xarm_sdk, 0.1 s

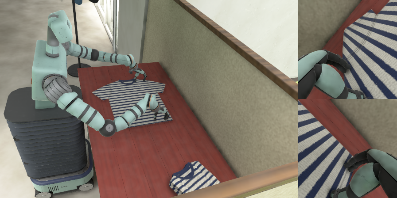R 660 -241 815, 0 0 -100, 100 0 0, 52, tips 13 7 105, 18 72 106, 3 72 105. L 638 188 814, 0 0 -100, -100 0 0, 53, tips 12 -7 105, 18 -72 106, 4 -72 105. Base. Camera 190 -1164 1818, 29 71 -64, 95 -28 11
right.set_servo_cartesian([659.8, -241.1, 814.9, 180.0, -0.1, 90.0])
right.set_gripper_position(551)
right.move_thumb(12.9, 7.1, 104.8)
right.move_index(17.7, 72.0, 105.8)
right.move_middle(3.5, 71.8, 105.3)
left.set_servo_cartesian([637.8, 187.5, 813.9, 179.8, 0.3, -90.0])
left.set_gripper_position(556)
left.move_thumb(12.3, -6.5, 104.8)
left.move_index(17.7, -72.0, 105.8)
left.move_middle(3.5, -71.7, 105.3)
base.move(0.0, 0.0, 0.0)

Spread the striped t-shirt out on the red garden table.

right.set_servo_cartesian([660.0, -240.1, 813.1, 180.0, -0.1, 90.0])
right.set_gripper_position(554)
right.move_thumb(12.6, 6.5, 104.9)
right.move_index(17.7, 72.2, 105.8)
right.move_middle(3.4, 71.6, 105.3)
left.set_servo_cartesian([637.9, 187.7, 809.9, 179.8, 0.2, -90.0])
left.set_gripper_position(559)
left.move_thumb(12.8, -6.2, 105.0)
left.move_index(17.7, -72.2, 105.8)
left.move_middle(3.5, -71.5, 105.3)
base.move(0.1, 0.0, 0.0)
